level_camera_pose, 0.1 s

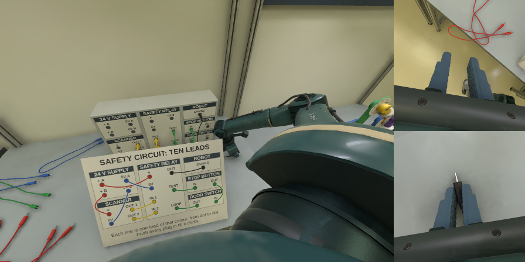R 202 569 492, 47 88 8, 16 0 -99, 10. L -509 218 -133, -31 89 35, 75 0 66, 25. Base. Head -41 40. Camera 585, 0 64 77, 100 0 0
R551642373547588508516500401010 L373554217469589535575500566025 B500500500 E500500

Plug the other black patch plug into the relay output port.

R551641373547588508516500401000
